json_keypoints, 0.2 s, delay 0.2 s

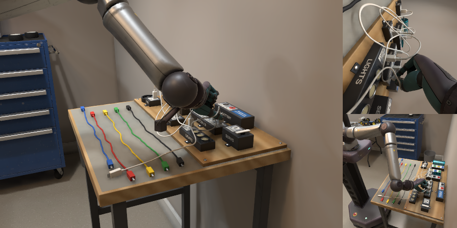R 703 -119 880, 78 1 -63, 12 98 16, 0, tips 13 37 124, 16 55 126, 7 45 63, -10 43 55, -22 42 51. Base. Camera 265 -842 1190, 36 87 -34, 92 -39 -2
{"arm": {"points": [609.7, -120.6, 955.6, 701.8, -129.3, 878.6, 704.1, -109.7, 881.8], "thumb": [12.6, 36.9, 124.2], "index": [16.1, 55.2, 126.0], "middle": [6.6, 45.0, 62.9], "ring": [-9.7, 43.3, 55.4], "little": [-22.1, 42.0, 50.7]}, "base": [0.0, 0.0, 0.000]}

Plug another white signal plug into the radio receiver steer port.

{"arm": {"points": [608.4, -120.7, 954.6, 700.5, -129.5, 877.6, 702.8, -109.9, 880.7], "thumb": [15.5, 48.9, 121.2], "index": [18.0, 42.3, 122.1], "middle": [6.6, 45.0, 62.8], "ring": [-9.9, 42.9, 55.6], "little": [-21.5, 41.2, 51.2]}}
